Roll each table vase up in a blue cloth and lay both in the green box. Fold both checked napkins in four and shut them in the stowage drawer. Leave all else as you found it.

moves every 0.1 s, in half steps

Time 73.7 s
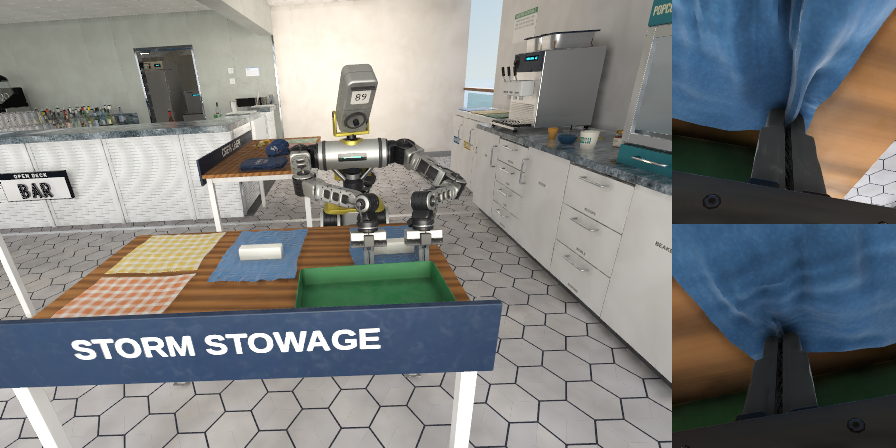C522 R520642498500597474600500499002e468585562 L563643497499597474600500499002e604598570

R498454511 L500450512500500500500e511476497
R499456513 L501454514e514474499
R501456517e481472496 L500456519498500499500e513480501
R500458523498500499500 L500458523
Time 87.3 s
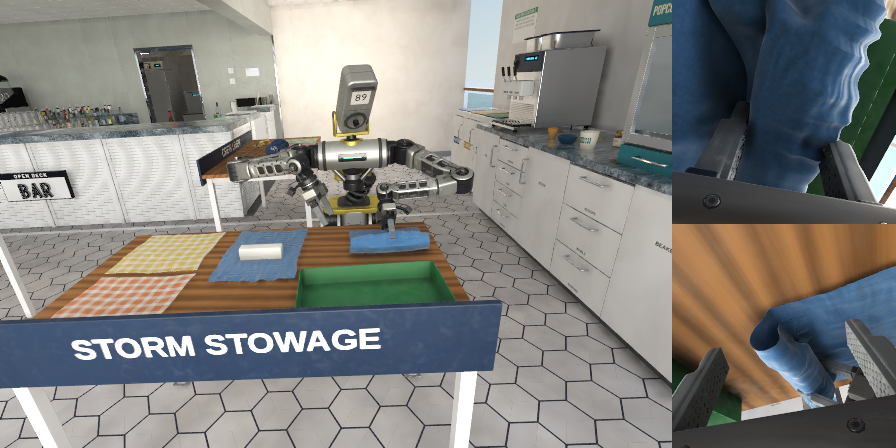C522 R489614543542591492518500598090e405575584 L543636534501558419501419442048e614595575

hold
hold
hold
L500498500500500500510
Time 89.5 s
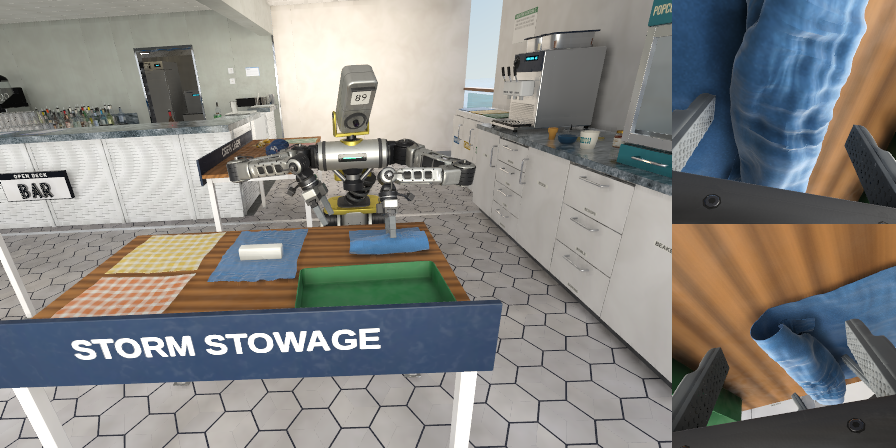C522 R489614543542591492518500598090e405576584 L543634540501593463501463407099e614587573

L500512496531500502500
L500512496532500501500
L499512497532500501500
L498512499531500500496
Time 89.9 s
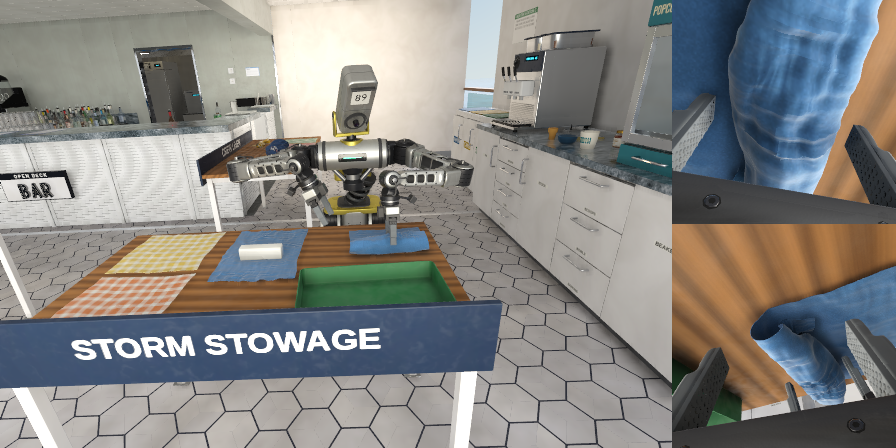C522 R489614543542591492518500598090e405575584 L543637539500599486502486401097e611587571

L500514500531500500500
L500512500523500500500
L501506498511500502500
hold
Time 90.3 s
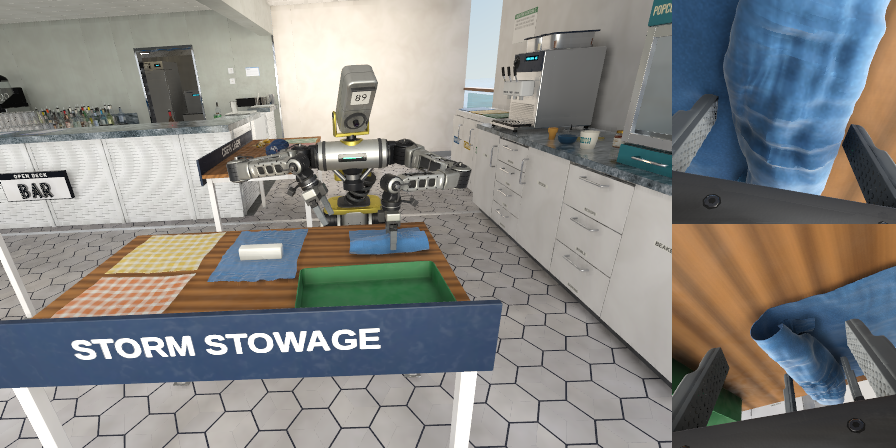C522 R489614543542591492518500598090e405575584 L543638539500600500501500400095e608588569

hold
hold
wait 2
L500500500500500500497
L500500500500500500497
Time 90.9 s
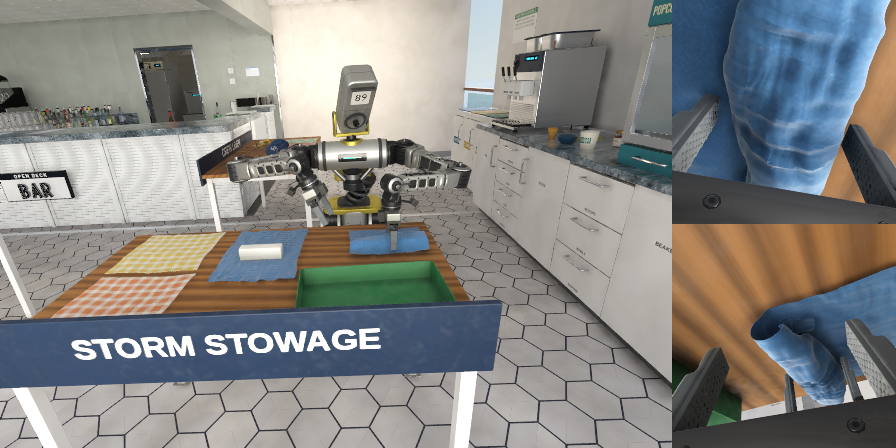C522 R489614543542591492518500598090e405576584 L543638539500600500501500400094e608589569

L500500500500500500497
hold
L500500500500500500497
hold
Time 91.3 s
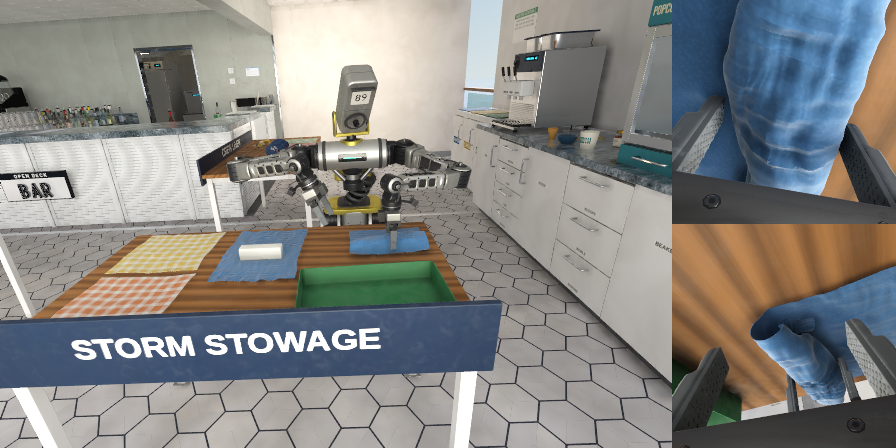C522 R489614543542591492518500598090e405576584 L543638539500600500501500400087e608589569

L500500500500500500497
hold
L500500500500500500497
hold
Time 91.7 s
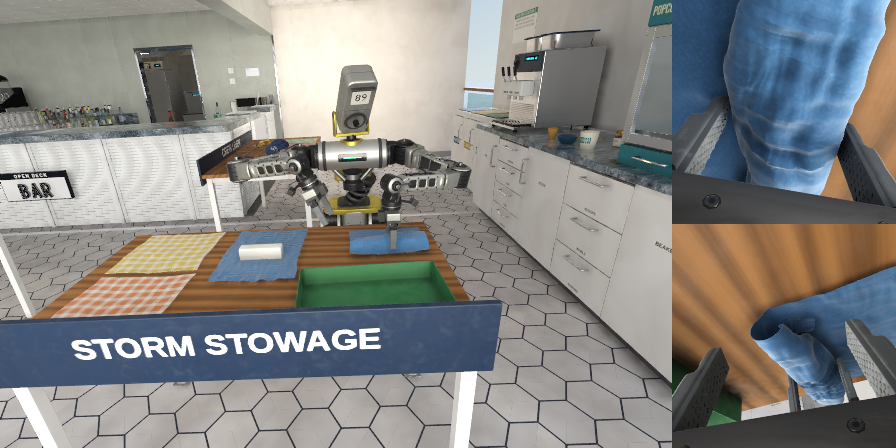C522 R489614543542591492518500598090e405576584 L543638539500600500501500400081e608589569

L500500500500500500497
hold
L500500500500500500497
hold
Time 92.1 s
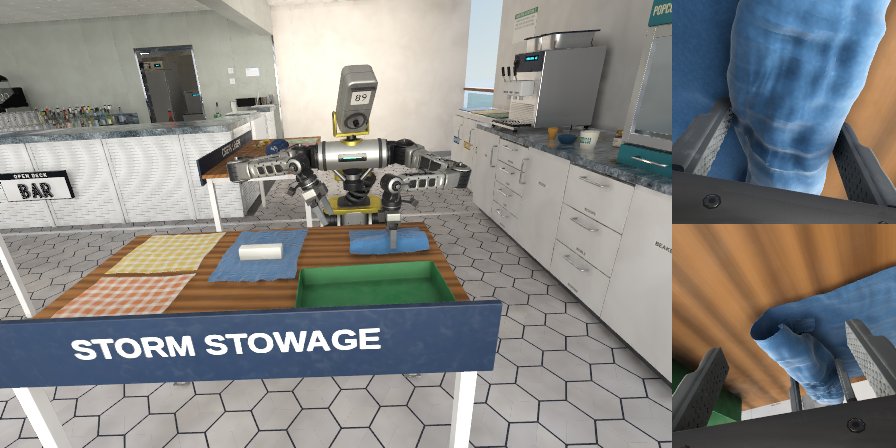C522 R489614543542591492518500598090e405576584 L543638539500600500501500400075e608589569

L500500500500500500497
hold
L500500500500500500497
hold
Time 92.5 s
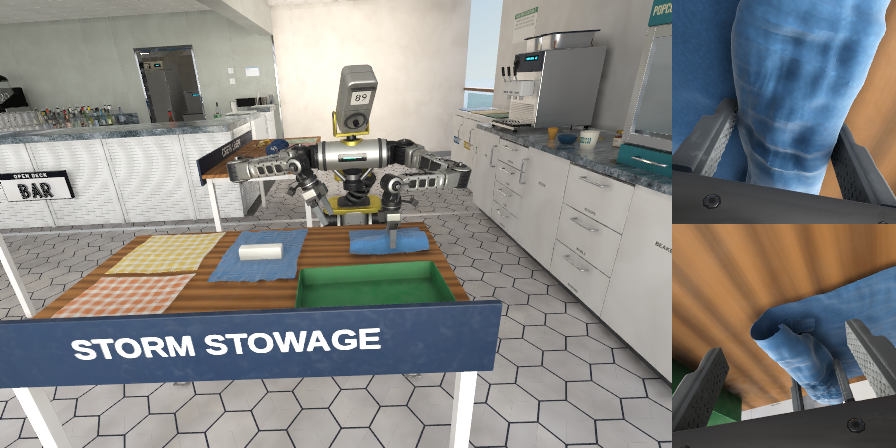C522 R489614543542591492518500598090e405576584 L543638539500600500501500400069e608589569

L500500500500500500497
hold
L500500500500500500497
hold
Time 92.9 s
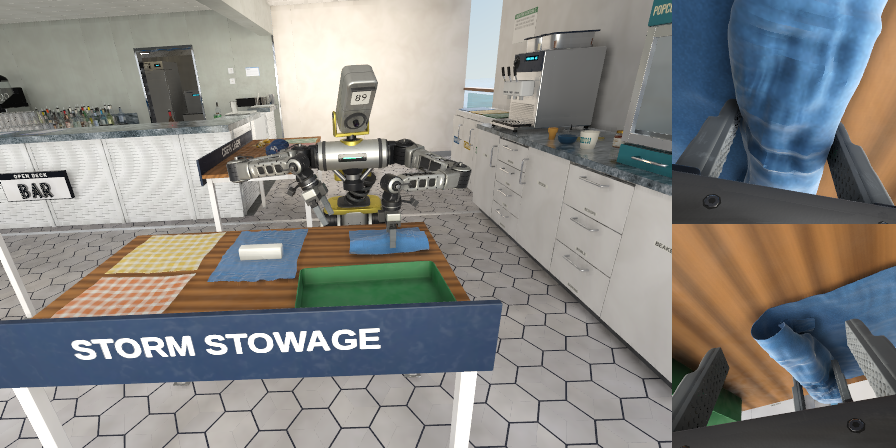C522 R489614543542591492518500598090e405576584 L543638539500600500501500400063e608589569

L500500500500500500497
hold
L499500502500500500497
hold
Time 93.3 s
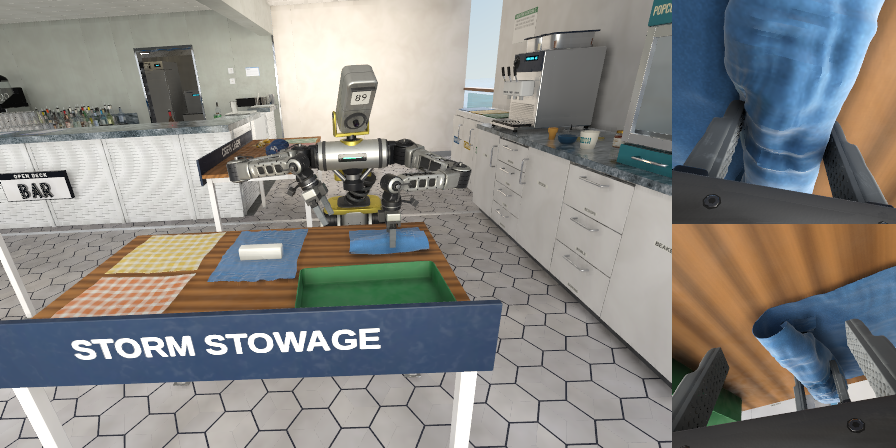C522 R489614543542591492518500598090e405576584 L543638539500600500502500400057e608589569

L500500500500500500497
hold
L500500500500500500497
hold
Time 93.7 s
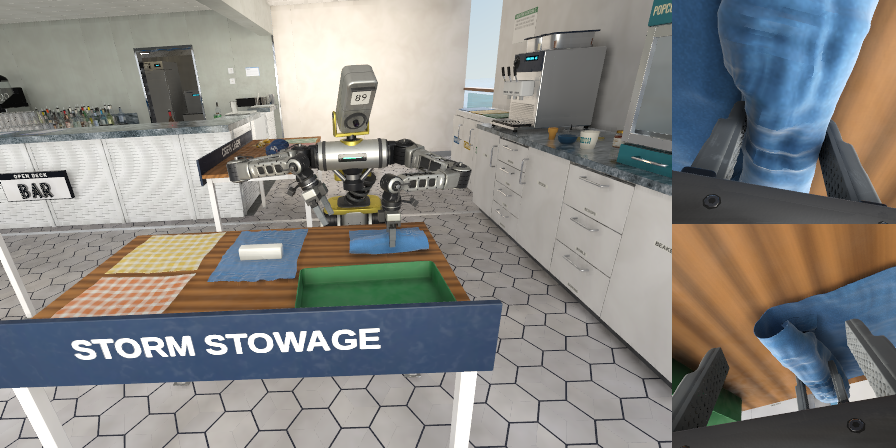C522 R489614543542591492518500598090e405576584 L543638539500600500502500400051e608589569

L500500500500500500497
hold
L500500500500500500497
hold
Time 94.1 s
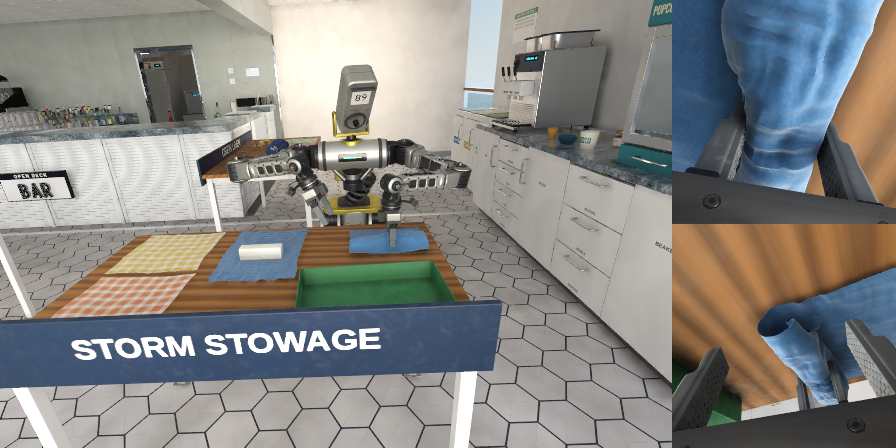C522 R489614543542591492518500598090e405576584 L543638539500600500502500400048e608589569

L500500500500500500497
L500500500500500500497
L500500500500500500497
L500500500500500500497
L500500500500500500497
L500498500494500499497
L501496498482500499497
L502494497472500500497
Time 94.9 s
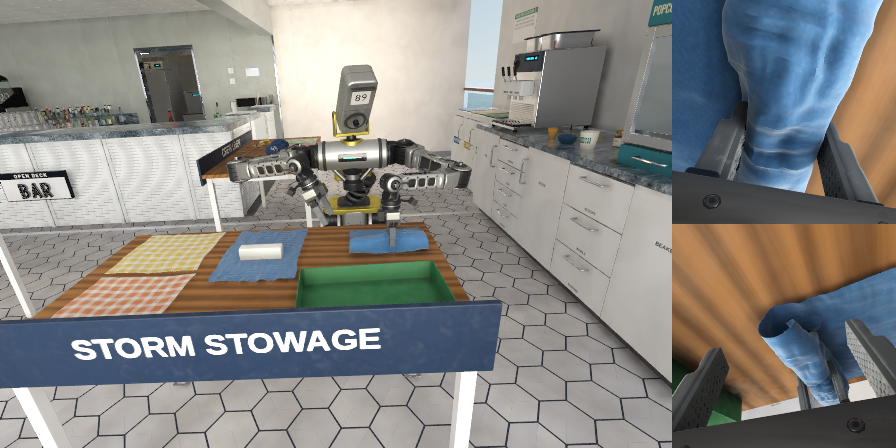C522 R489614543542591492518500598090e405576584 L543638539500600494502494400048e609588570

L500494496472500500497
L500494496472500500497
L500494496472500500497
L500494496472500500497
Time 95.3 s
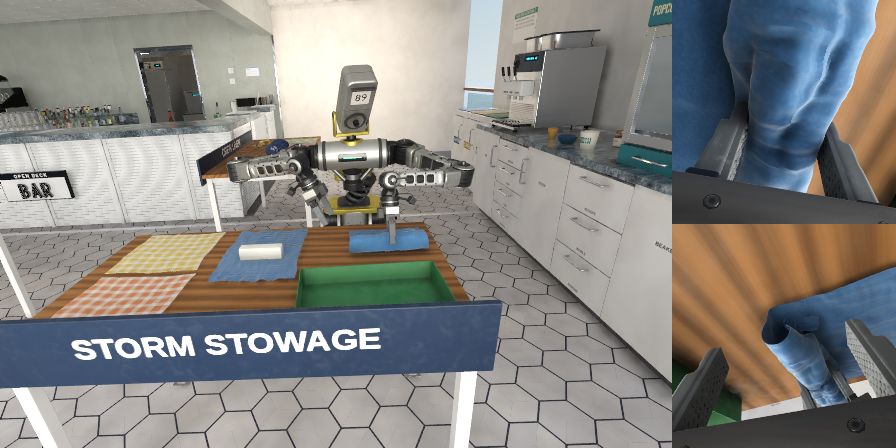C522 R489614543542591492518500598090e405576584 L543637538500596472502472404048e613588572

L500496496471500499497
L500496496471500499497
L500494496472500500497
L500496496473500498497
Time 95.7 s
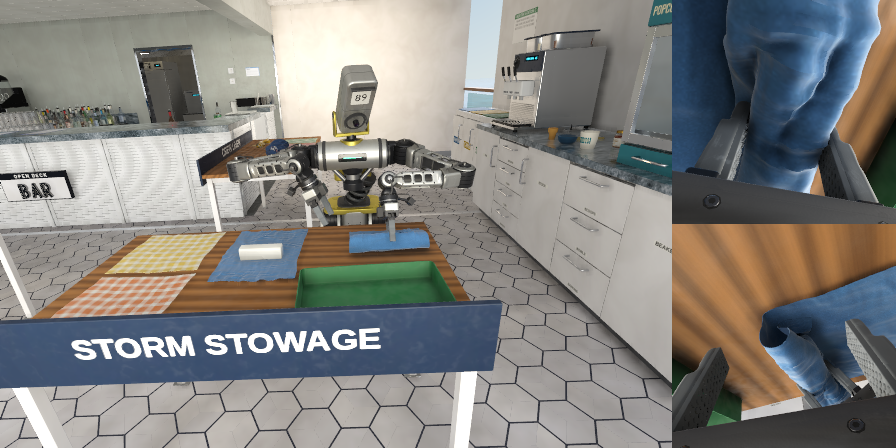C522 R489614543542591492518500598090e405576584 L543636537501588452501452412048e614590574

L500496496473500498497
L499498497472500500497e501504503
L500498496472500500497
L500496496472500500497
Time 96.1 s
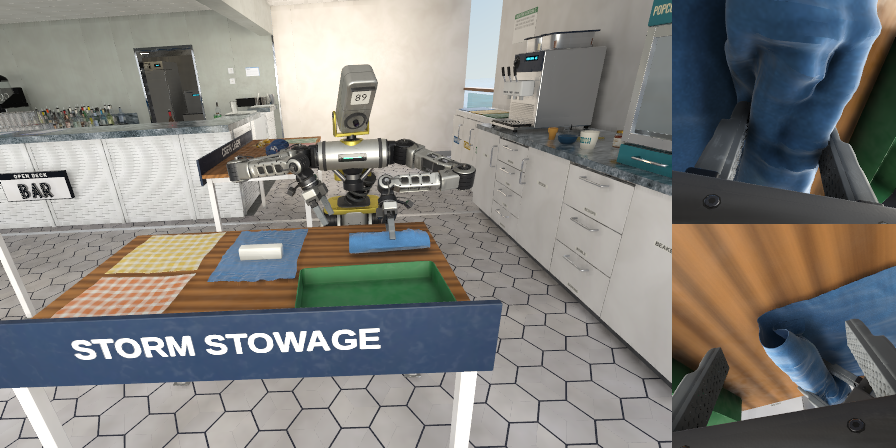C522 R489614543542591492518500598090e405575584 L543636536501576435501435424048e615591575

L500498496471500499497
L500498496471500499497
L498498496472500500500
L499498497478500501510
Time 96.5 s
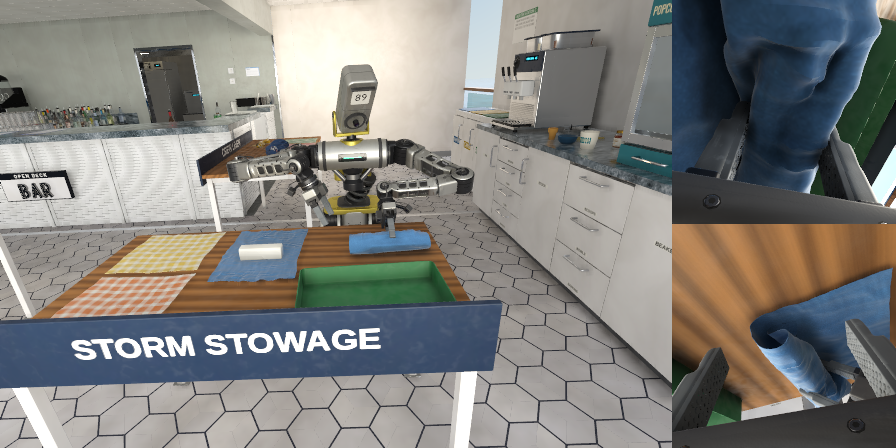C522 R489614543542591492518500598090e405575584 L543635535501560420501420440048e614595575

hold
L500500500498500499500
hold
hold
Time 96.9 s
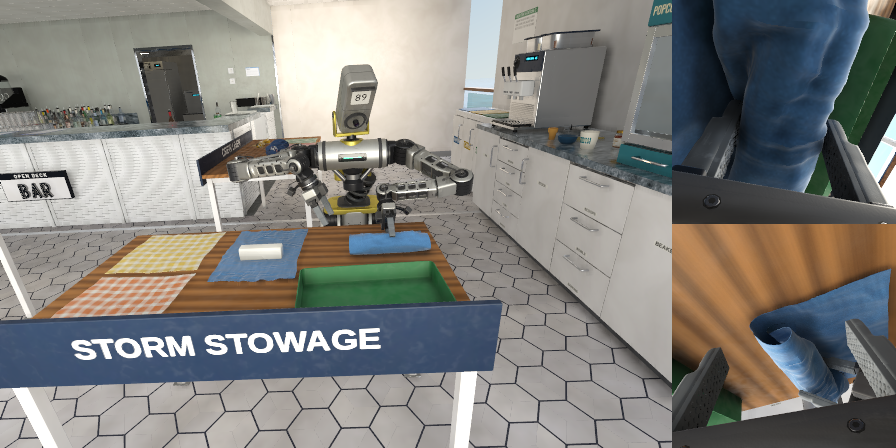C522 R489614543542591492518500598090e405575584 L543635535501556417501417444058e614596575

hold
L500498507500500500508
L500494519503500499500
L500490528509500501520
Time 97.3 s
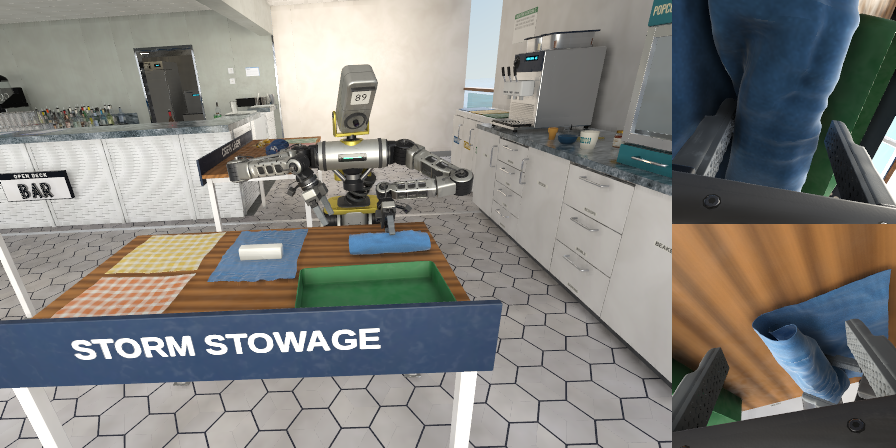C522 R489614543542591492518500598090e405575584 L543634537501557418501418443079e614596575

L500486531516500500500
L501488526523500500513
L500490516528500500500
L499496506532500501505
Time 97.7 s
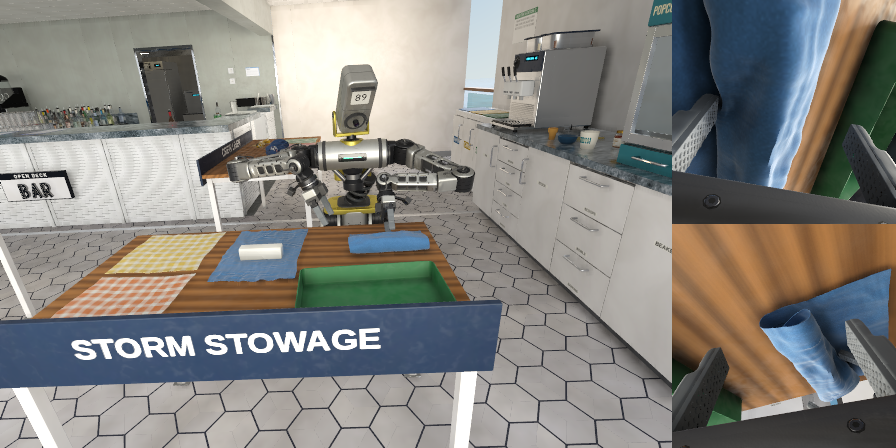C522 R489614543542591492518500598090e405575584 L543632542501569428501428431095e614593575

L500500500534500502500
L500504496534500502500
L500508493535500500500e495480492
L500508493532500501500
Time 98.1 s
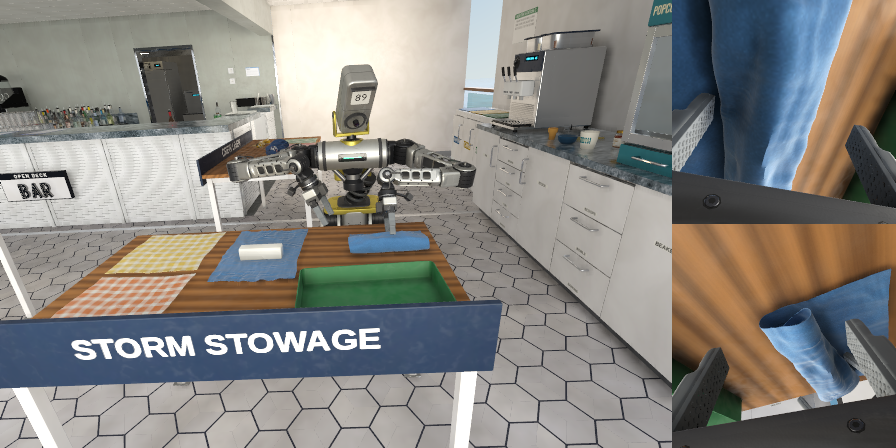C522 R489614543542591492518500598090e405575584 L543633541501587451501451413100e615589574

L500508496532500501500
L500508496532500501500
L499510495532500501500
L500512496531500502500
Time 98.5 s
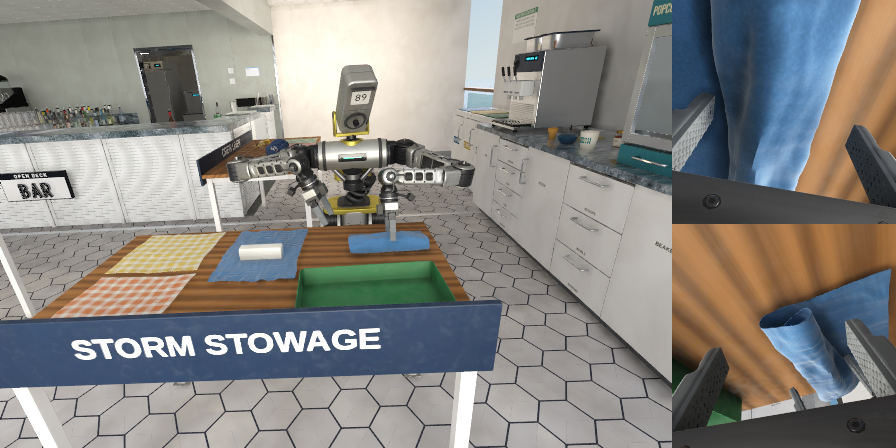C522 R489614543542591492518500598090e405575584 L543635540500597474501474403100e613588572

L501514498529500501500
L500514500531500500497
L498514499532500501497
L498510499525500501500
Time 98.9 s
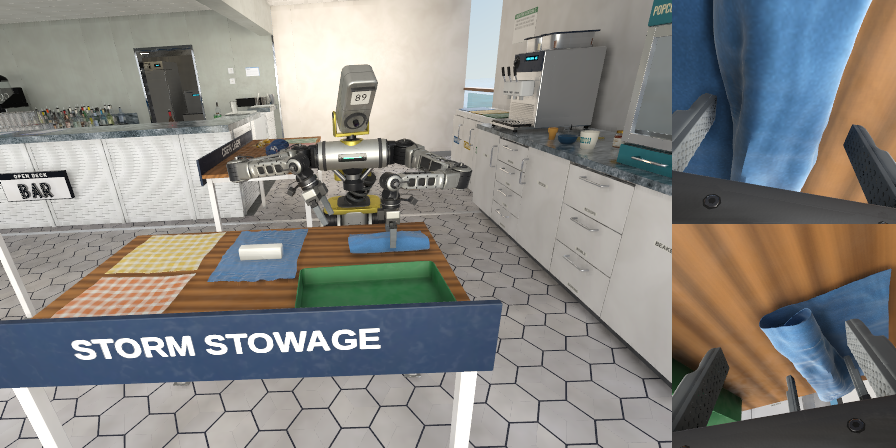C522 R489614543542591492518500598090e405575584 L543638540500600498501498400097e609589570

hold
hold
hold
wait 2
L501500498500500500497
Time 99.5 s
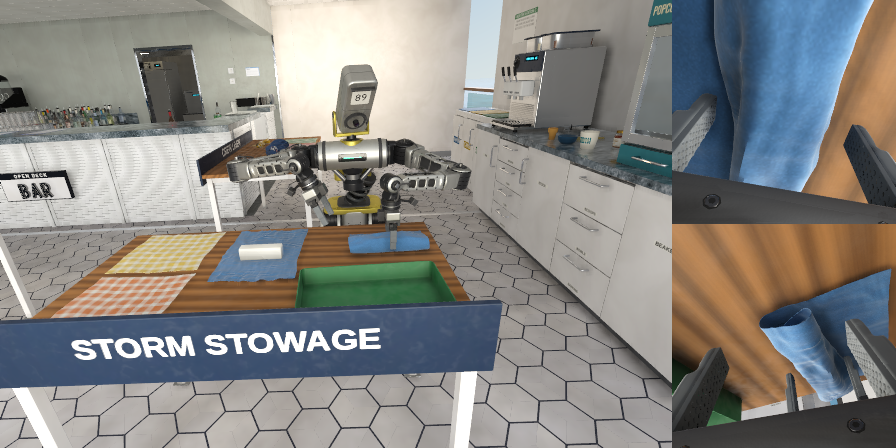C522 R489614543542591492518500598090e405575584 L543638540500600500501500400097e608589570

L501500498500500500497
hold
L500500500500500500497
hold
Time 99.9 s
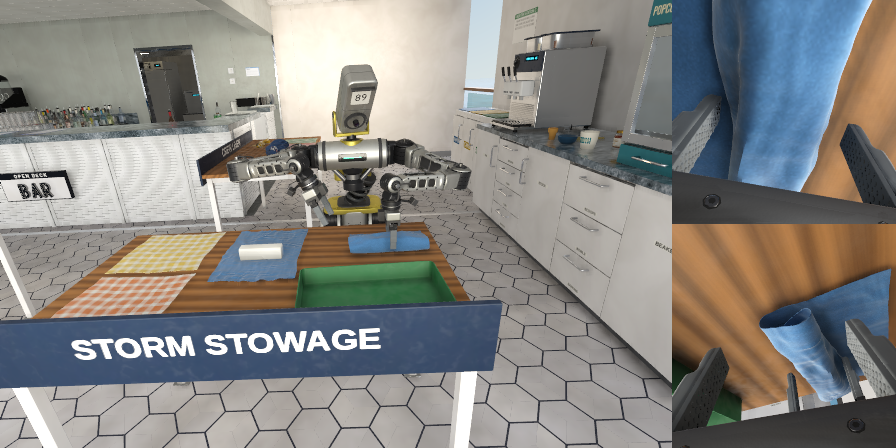C522 R489614543542591492518500598090e405575584 L543638540500600500501500400091e608589570

L500500500500500500497
hold
L500500500500500500497
hold
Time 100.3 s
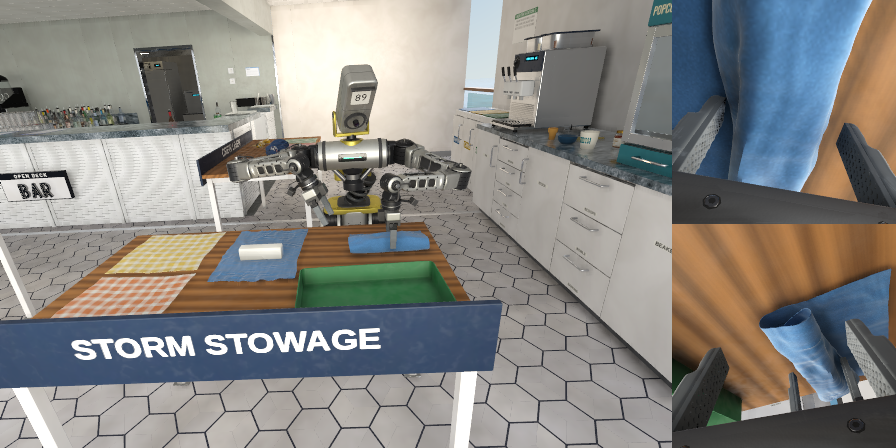C522 R489614543542591492518500598090e405575584 L543638540500600500501500400085e608589570

L500500500500500500497
hold
L500500500500500500497
hold
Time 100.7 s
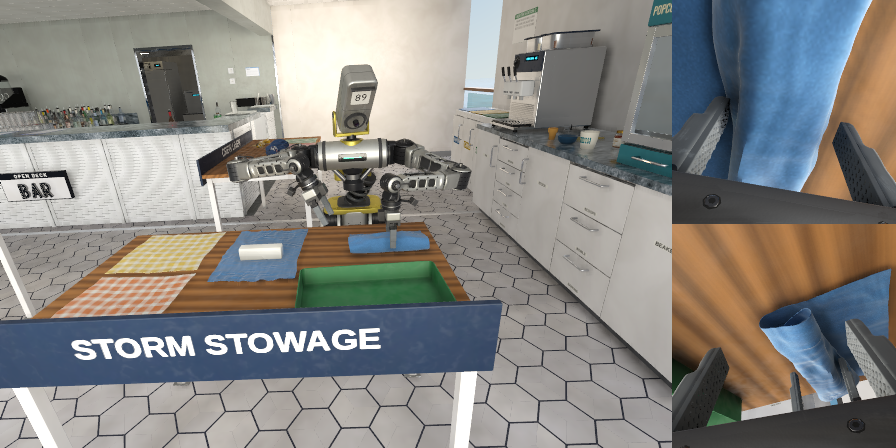C522 R489614543542591492518500598090e405575584 L543638540500600500501500400079e608589570

L500500500500500500497
hold
L500500500500500500497
hold
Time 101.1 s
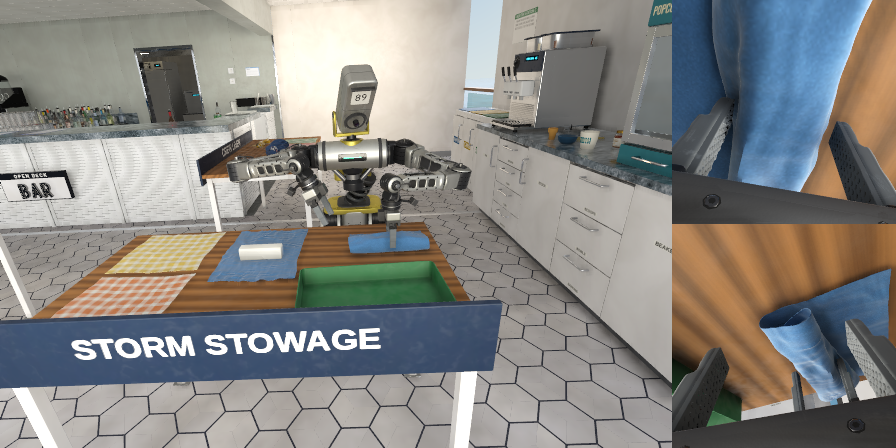C522 R489614543542591492518500598090e405575584 L543638540500600500501500400073e608589570

L500500500500500500497
hold
L500500500500500500497
hold
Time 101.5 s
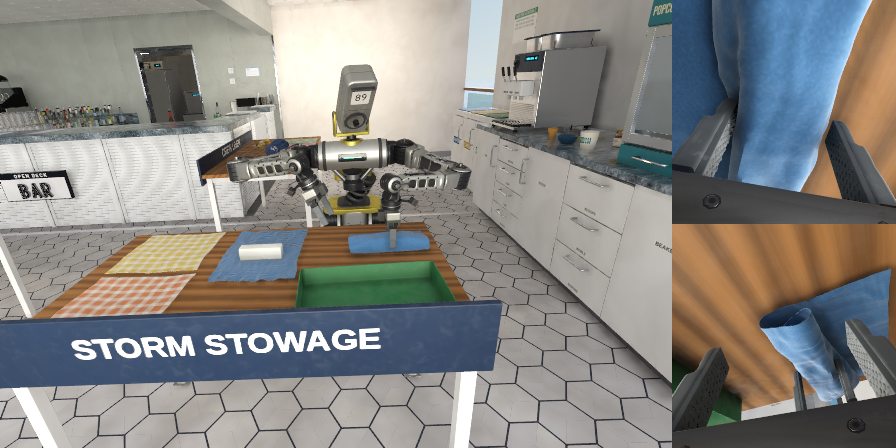C522 R489614543542591492518500598090e405575584 L543638540500600500501500400067e608589570

L500500500500500500497
hold
L500500500500500500497
hold
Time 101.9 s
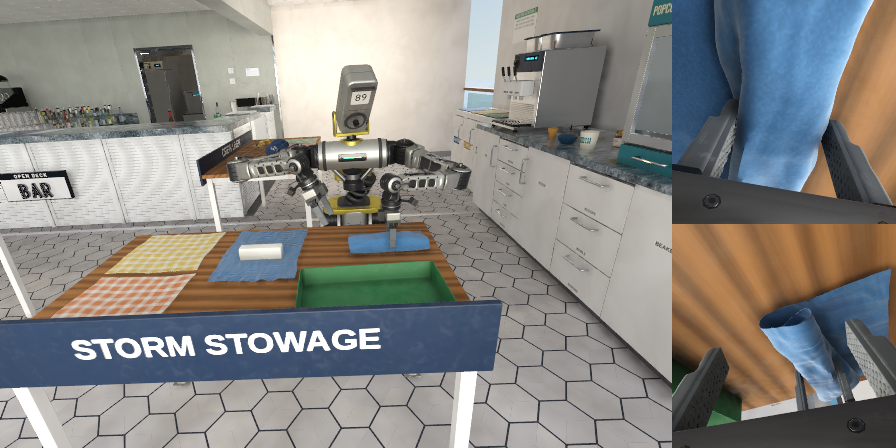C522 R489614543542591492518500598090e405575584 L543638540500600500501500400061e608589570

L500500500500500500497
hold
L500500500500500500497
hold
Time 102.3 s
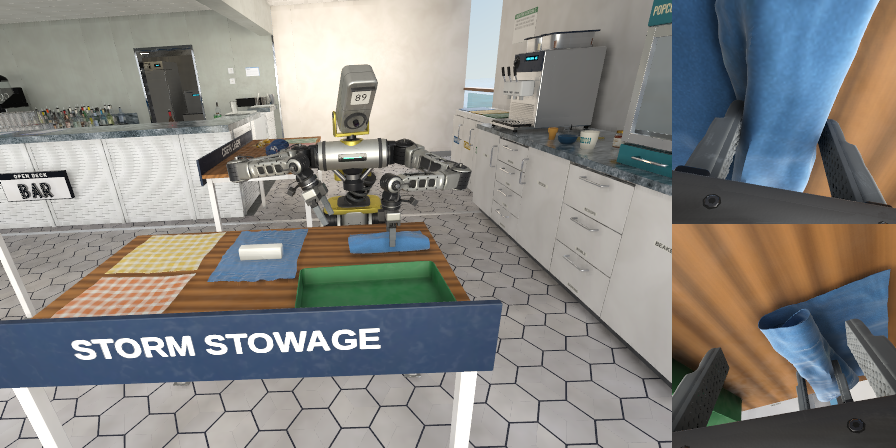C522 R489614543542591492518500598090e405575584 L543638540500600500501500400055e608589570

L500500500500500500497
hold
L500500500500500500497
hold
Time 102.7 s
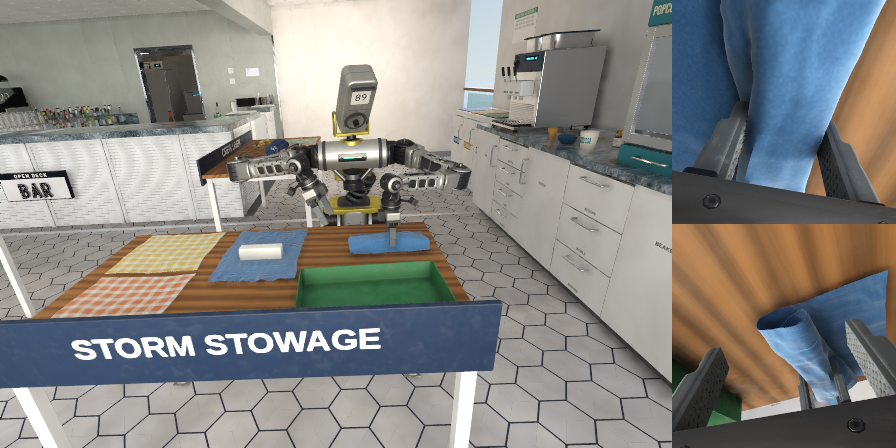C522 R489614543542591492518500598090e405575584 L543638540500600500501500400050e608589570

L500500500500500500497
hold
L500502500500500500497
hold
L500500500500500500497
hold
L500500500500500500497
L500500500500500500497
L500500500500500500497
hold
L500500500493500500497
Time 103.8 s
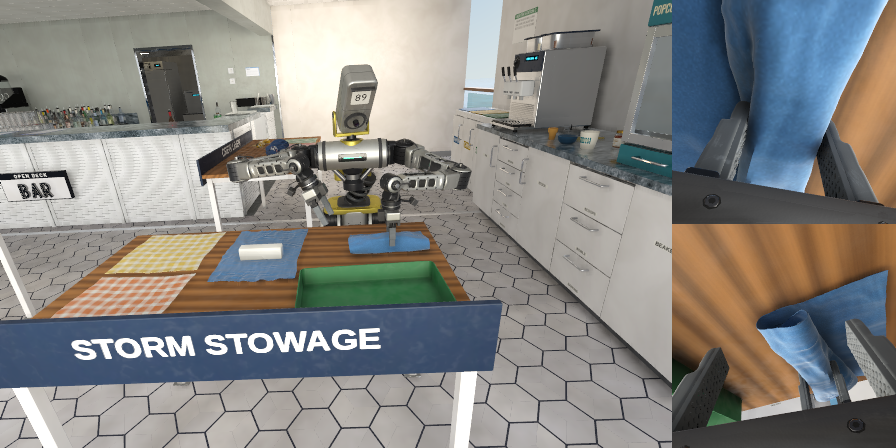C522 R489614543542591492518500598090e405575584 L543638540500600499501499400048e608589570

L502498501482500499497
L502496501475500499497
L501494498472500500497
L500494496472500500497
